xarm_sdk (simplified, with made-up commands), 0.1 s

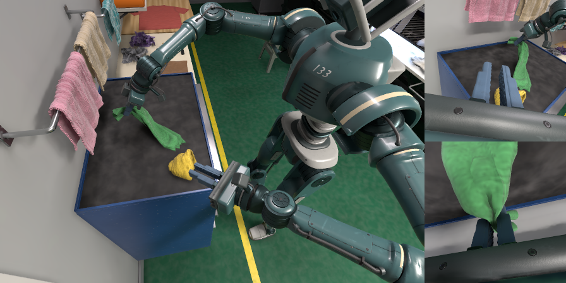R 694 -146 1058, 55 1 -84, 0 100 1, 7. L 476 218 1172, 73 -66 -17, -67 -74 1, 13. Base. Camera 506 489 1639, -14 -60 -79, -98 18 4
right.set_servo_cartesian([693.7, -145.9, 1058.5, 179.4, 33.1, 179.7])
right.set_gripper_position(55)
left.set_servo_cartesian([476.1, 217.9, 1172.0, 177.4, -80.3, -39.4])
left.set_gripper_position(102)
base.move(0.0, 0.0, 0.0)

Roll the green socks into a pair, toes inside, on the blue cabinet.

right.set_servo_cartesian([684.4, -142.0, 1090.2, 179.5, 35.1, 181.2])
right.set_gripper_position(50)
left.set_servo_cartesian([476.2, 217.0, 1172.1, 179.6, -79.9, -42.0])
left.set_gripper_position(406)
base.move(-0.1, -0.2, 0.0)
